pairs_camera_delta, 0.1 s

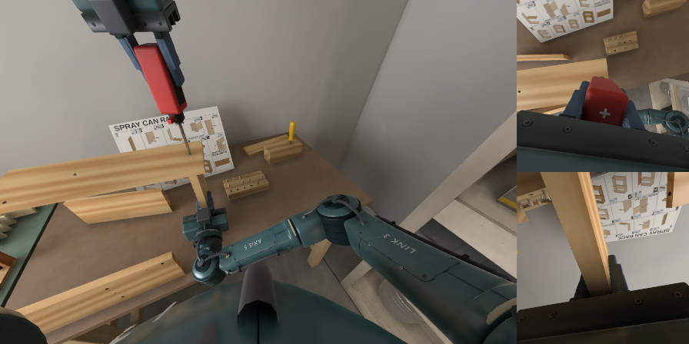R -164 75 526, -28 -65 71, -96 19 -21, 18. L -169 -171 308, 3 53 85, 100 4 -6, 42. Base. Head 0 42. Camera 569, 0 -74 -67

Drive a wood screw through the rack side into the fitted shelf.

R: position x=+1 y=+4 z=+4 rotation rx=-0.8 ry=-0.8 rz=+0.6 grip=-18 | L: position x=+1 y=-11 z=-20 grip=-10 | base forward=+0 left=+0 turn_left=+0.0
